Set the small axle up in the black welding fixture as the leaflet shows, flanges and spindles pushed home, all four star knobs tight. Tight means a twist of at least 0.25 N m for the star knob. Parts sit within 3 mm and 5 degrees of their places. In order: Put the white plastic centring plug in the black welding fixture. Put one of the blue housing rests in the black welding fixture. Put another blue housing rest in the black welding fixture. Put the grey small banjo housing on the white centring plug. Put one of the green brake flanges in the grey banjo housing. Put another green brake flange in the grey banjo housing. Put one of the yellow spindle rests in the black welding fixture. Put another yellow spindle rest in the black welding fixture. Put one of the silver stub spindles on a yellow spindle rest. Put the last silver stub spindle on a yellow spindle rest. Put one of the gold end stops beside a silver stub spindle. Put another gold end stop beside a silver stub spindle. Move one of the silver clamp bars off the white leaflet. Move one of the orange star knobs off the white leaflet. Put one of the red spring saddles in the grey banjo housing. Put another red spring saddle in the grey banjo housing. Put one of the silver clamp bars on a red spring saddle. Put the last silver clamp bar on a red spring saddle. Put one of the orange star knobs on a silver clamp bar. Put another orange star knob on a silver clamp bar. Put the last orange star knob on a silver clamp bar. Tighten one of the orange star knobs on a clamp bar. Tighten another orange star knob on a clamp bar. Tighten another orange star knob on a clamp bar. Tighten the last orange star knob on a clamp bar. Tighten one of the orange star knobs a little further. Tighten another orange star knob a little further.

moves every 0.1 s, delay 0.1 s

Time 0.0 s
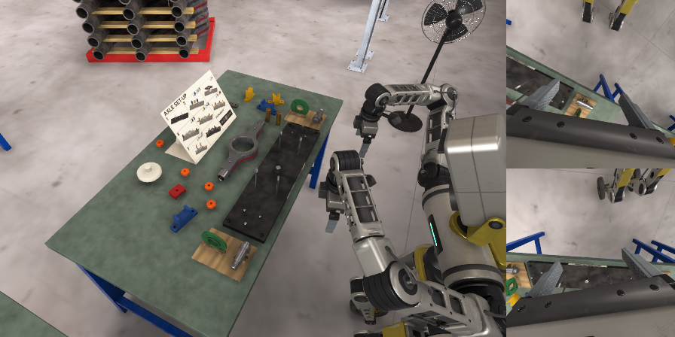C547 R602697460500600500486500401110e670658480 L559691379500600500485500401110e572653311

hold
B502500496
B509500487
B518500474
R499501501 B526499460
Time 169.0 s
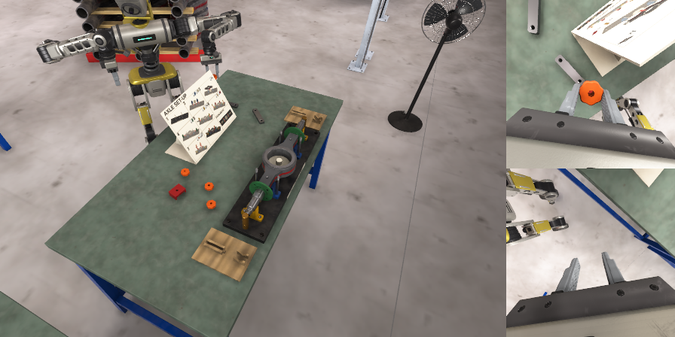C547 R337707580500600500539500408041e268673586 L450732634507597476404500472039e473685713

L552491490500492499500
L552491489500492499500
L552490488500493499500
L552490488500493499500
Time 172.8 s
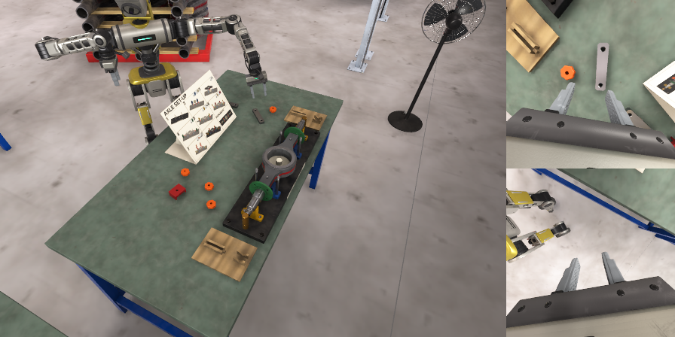C547 R337707580499600500519500402041e268669587 L510748615517598487402516492057e475680689

R500500500500513499500 L460468497509539500500
R500500500500513499500 L460468497508539500500
R500500500500512500500 L460467497507539501500
R500500500500512500500 L460467497507539502500e497486492
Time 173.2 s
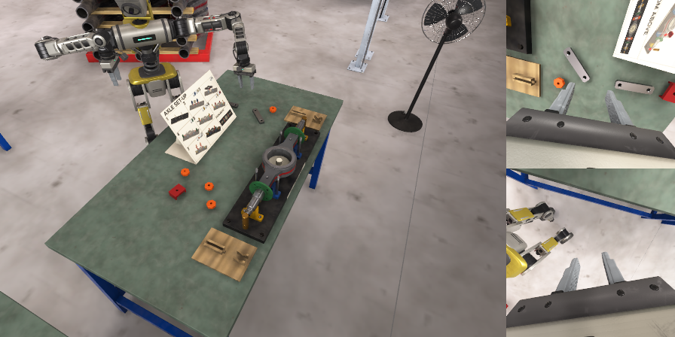C547 R337707580500600500496500400041e267669587 L490732614511599492419513556057e475675690

R500501500500511500500 L459467496506539502500e496484491
R500501500500509500500 L459467496506539502500e495484489
R500500500500507500500 L461468497505538503500e495485488
R500500500500505500500 L463469497504536503500e494483488
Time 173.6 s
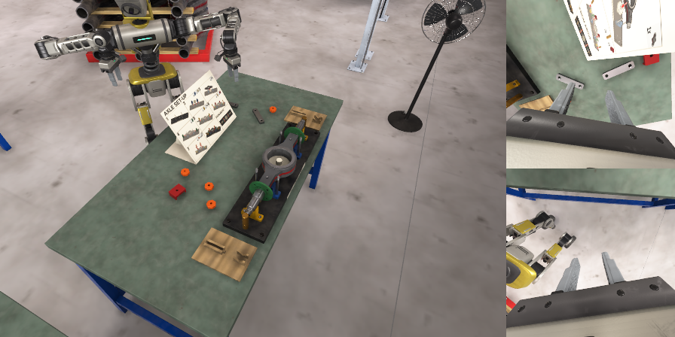C547 R337707580500600500482500402041e267669587 L474719613505600496458506590057e473670687

R500500500500504500500 L470475498503529503500
R500500500500504500500 L478483498502521502500
L489492499501511501500
L497497500
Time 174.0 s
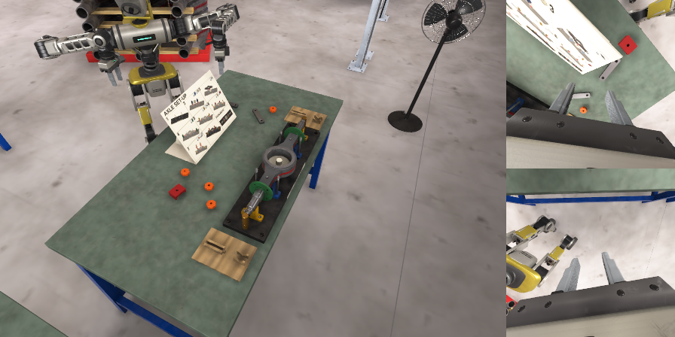C547 R337707580500600500475500403041e267668587 L461708611501600499501501600057e471664682

hold
hold
B499500499
B491500490
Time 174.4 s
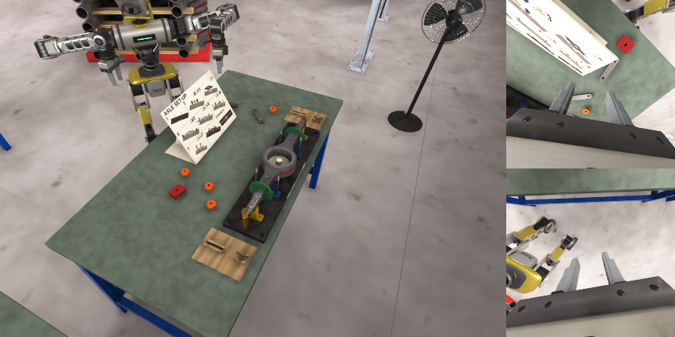C547 R337707580500600500475500403041e267668587 L460707611500600500504500600057e471664682

B478500473
R498499502 L498499501500500500500 B463501456
B452502445
R498499502 L499499501 B447503439
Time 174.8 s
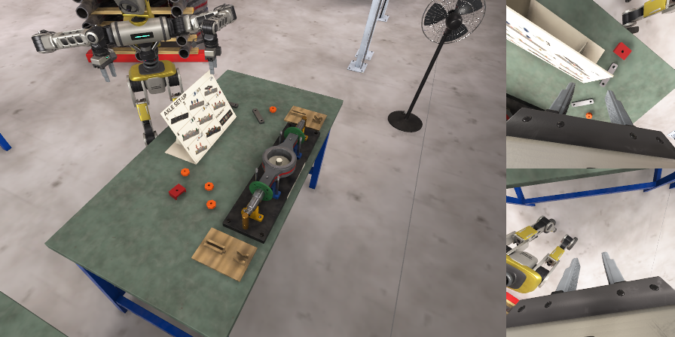C547 R323707592500600501466501406041e257668602 L449707611500600500514500599057e467664681

B448503440
B455503448
B467502462
R502501498 B483501479
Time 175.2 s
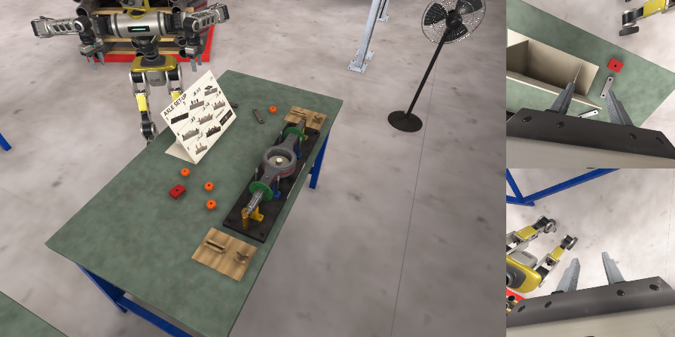C547 R301707619500600500450500413041e237668641 L428707616500600500530500595057e458664680

R502501497 B499500490
L502502498 B514500486
L500501498 B528499472
B539498457
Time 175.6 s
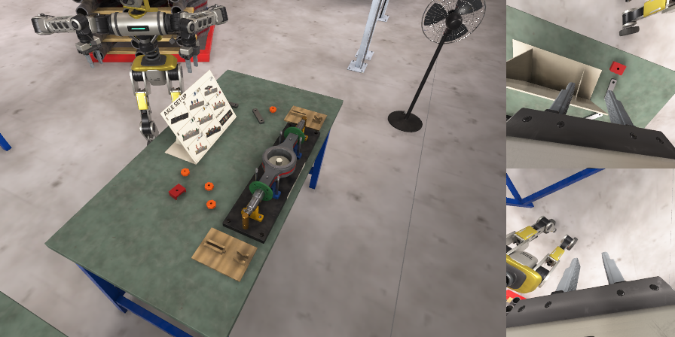C547 R297707620500600500446500416041e233668648 L424707610500600499535501594057e456664676

B549497444
R499501499500501500500 B556497436
B559497431
R499500500 L499501499500501500500 B560496430
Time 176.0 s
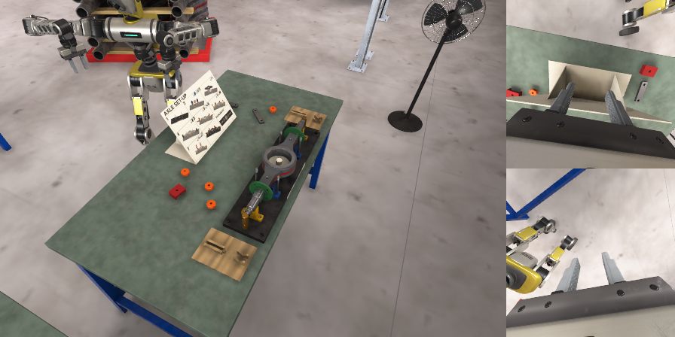C547 R277707603500600500429500429041e220668645 L399707568500600500553500585057e444664624

B558496433
L499499500500500500500 B553497439
B544497448
B534498461
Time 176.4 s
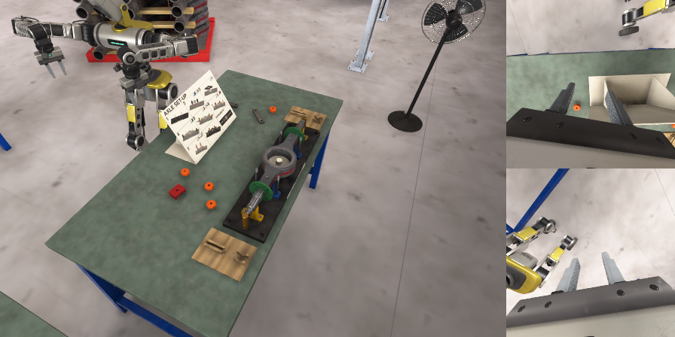C547 R258707594500600500418500443041e210668645 L372707538500600500568500574057e428664590

L501499502 B521499476
L502500502 B509500491
R503499500 L504499502 B508500507
B519501524
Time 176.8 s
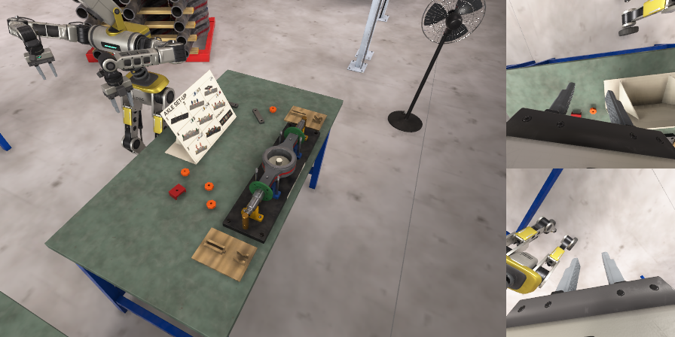C547 R251707591500600500415500448041e205668645 L361707529500600500572500570057e417664572

R500501497500499500500 L500501498 B534502539
B547502551
L501502499 B555502559
L501500500500499500500 B559503563
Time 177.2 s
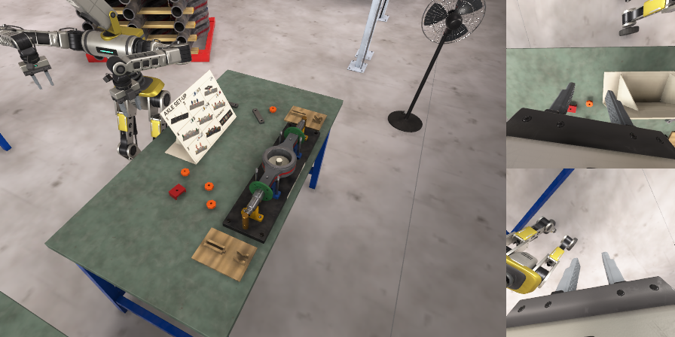C547 R256707566500600500423500436041e203668619 L374707519500600500562500578057e423664570

B558504563
B553503559
B544502549
B532501536
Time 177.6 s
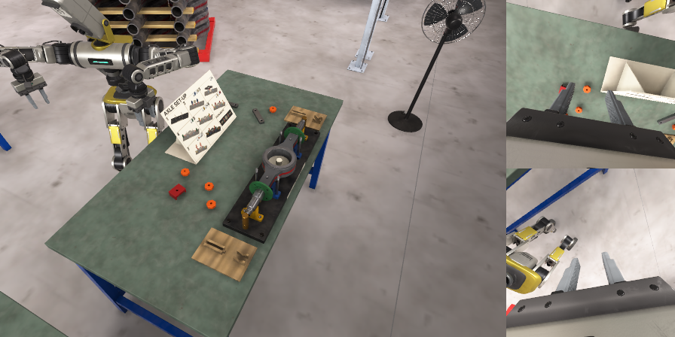C547 R268707530500600500436500423041e207668571 L393707506500600500546500589057e432664566

B518501521
L499499502 B506500509
L498499501 B499500505
R499500502 L498499501500501500500 B498500510
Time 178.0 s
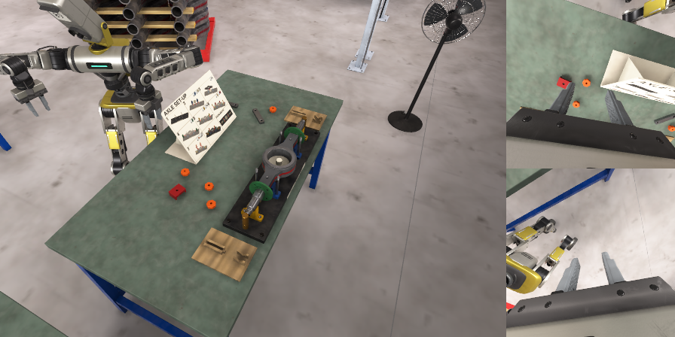C547 R273707520500600500441500419041e211668553 L399707503500600500540500591057e436664565

B499500519
R501500499 L502501500500500500500 B500500527
B501500533
B501500539
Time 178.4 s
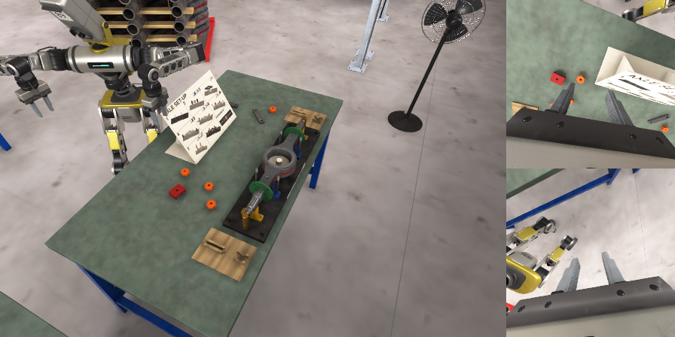C547 R279707518500600500446500416041e214668548 L406707509500600500535500594057e438664572

B500500545
R501500500 L501500500 B499500551
B499500557
B499500562
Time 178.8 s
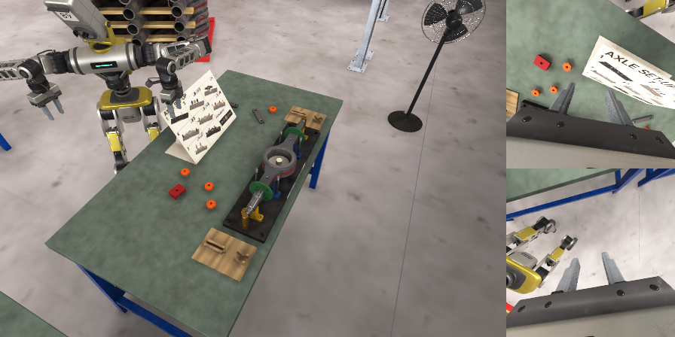C547 R294707514500600500459500409041e224668534 L421707523500600500521500598057e443664588

B499500566
B499500569
L500500501 B499500573
B499500576
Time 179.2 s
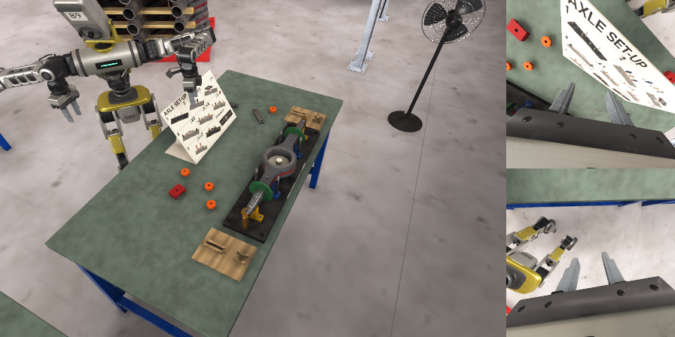C547 R315707511500600500478500402041e242668517 L437707547500600500500500600057e445664614

B499500579
B499499581
B499499582
R500500500 B499500583
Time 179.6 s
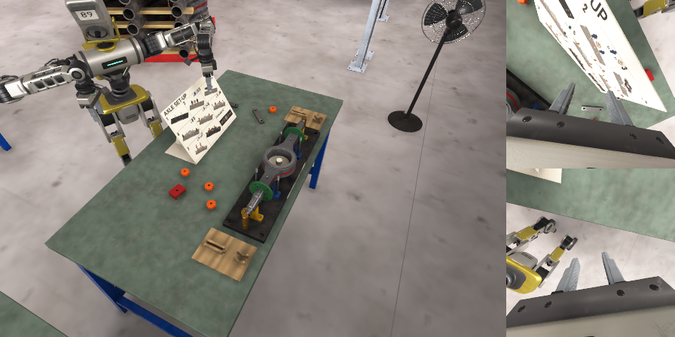C547 R341707513500600500503500400041e268668502 L450707578500600500476500597057e442664645

B499500583
B499500582
B499500580
B499500579
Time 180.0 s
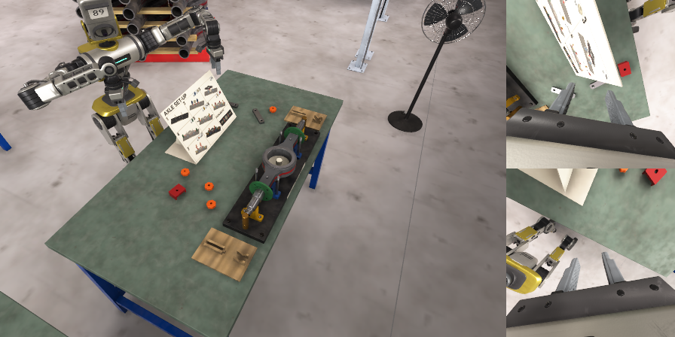C547 R366707523500600500528500404041e298668493 L455707613500600500452500588057e430664675

B499500577
B499500574
B500500570
B500500567
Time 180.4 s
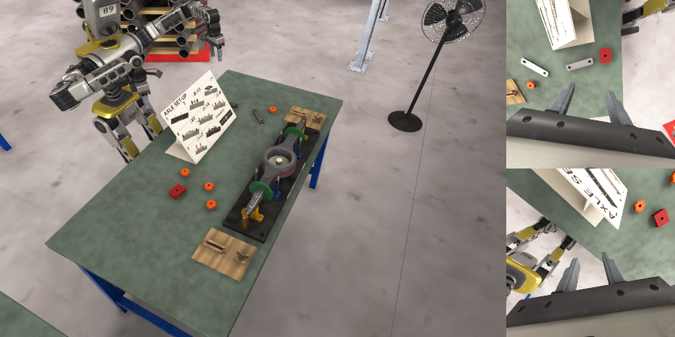C547 R386707536500600500550500413041e327668492 L452707645500600500433500574057e412664700

B499500562
B499500557
B499500552
B499500546
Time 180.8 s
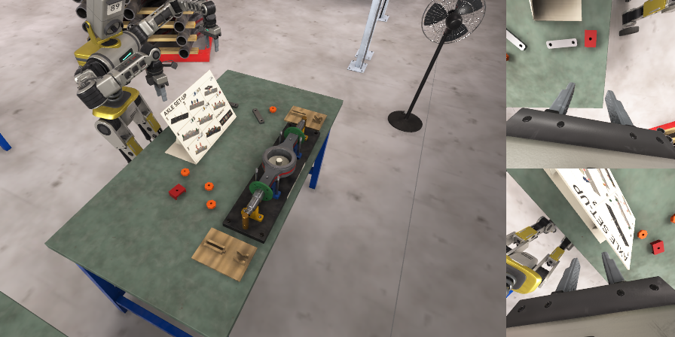C547 R399707550500600500565500424041e351668496 L444707669500600500420500561057e394664717

B500500540
L500500499 B500500534
R500500499 B500500527
B499500520
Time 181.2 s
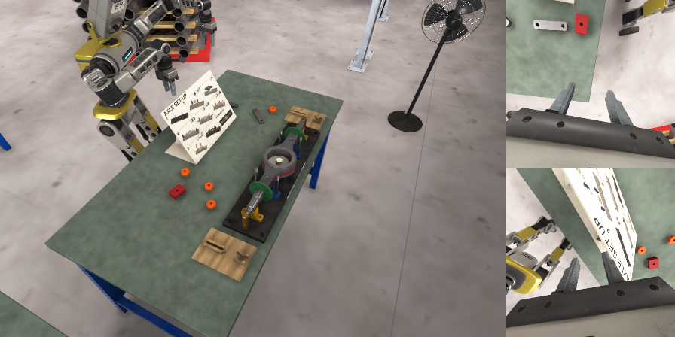C547 R406707560500600500574500432041e366668501 L437707684500600500414500551057e381664726

B500500513
R499500499 L501500499 B500500506
L501500499
hold
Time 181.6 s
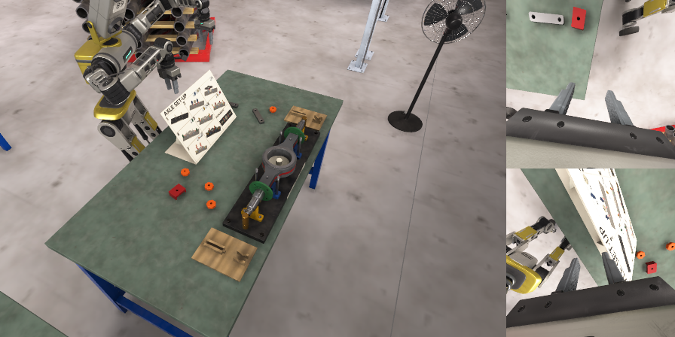C547 R408707563500600500576500435041e371668503 L435707687500600500412500548057e376664728

hold
hold
R499491496500500500537 L500504497500500500522
R497483489 L500508494
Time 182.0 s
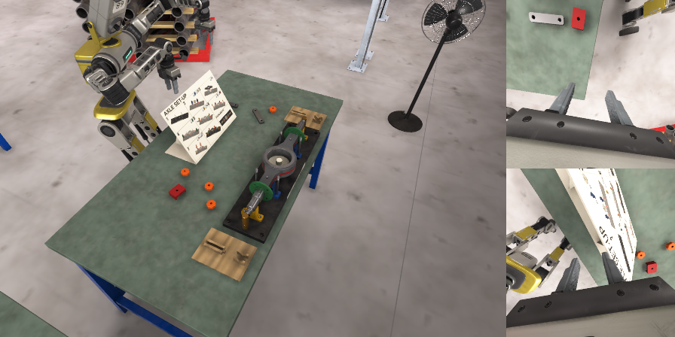C547 R408707563500600500576500435041e370668503 L434707687500600500412500548058e376664728

R493490474 L500513490
R490504459 L500518486
R489516453 L500521482
R489522454 L499523481
